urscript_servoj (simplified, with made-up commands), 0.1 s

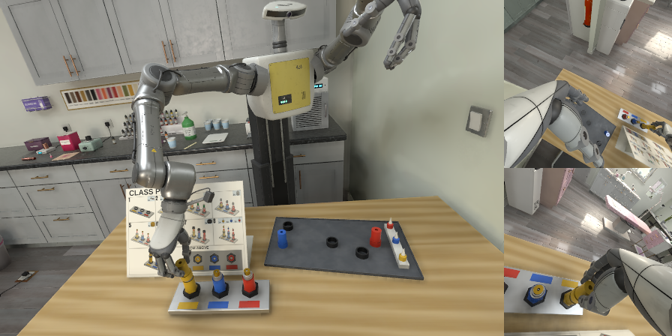R joints 68 86 -107 68 -94 36 -117, 557 -691 121, -9 10 -99, 58 -80 -13, 20, tips 15 31 134, 26 66 135, 7 67 135, -11 47 60. L joints 111 2 -31 32 72 -101 81, 693 -204 586, -42 -54 -73, -79 -17 59, 104, tips 9 10 133, 25 -112 135, 6 -113 135, -11 -113 131. Torso joints 894. Base. Camera 1109 -708 593, -83 38 -40, 46 88 -12
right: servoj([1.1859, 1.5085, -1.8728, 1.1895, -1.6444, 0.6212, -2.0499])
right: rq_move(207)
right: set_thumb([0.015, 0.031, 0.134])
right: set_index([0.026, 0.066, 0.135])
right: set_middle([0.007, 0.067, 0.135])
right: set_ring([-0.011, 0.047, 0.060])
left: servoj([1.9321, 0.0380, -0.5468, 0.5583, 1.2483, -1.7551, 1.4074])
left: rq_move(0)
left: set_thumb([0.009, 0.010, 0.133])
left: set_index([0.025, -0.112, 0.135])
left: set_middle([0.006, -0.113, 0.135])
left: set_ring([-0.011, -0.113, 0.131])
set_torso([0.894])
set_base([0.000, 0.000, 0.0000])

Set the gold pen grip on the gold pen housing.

right: servoj([1.2218, 1.4899, -1.8959, 1.2130, -1.7482, 0.6975, -1.8439])
right: rq_move(244)
right: set_thumb([0.015, 0.050, 0.128])
right: set_index([0.024, 0.057, 0.132])
right: set_middle([0.006, 0.058, 0.132])
left: servoj([1.9337, 0.0369, -0.5476, 0.5520, 1.2491, -1.7532, 1.4038])
set_base([0.000, 0.000, -0.0003])
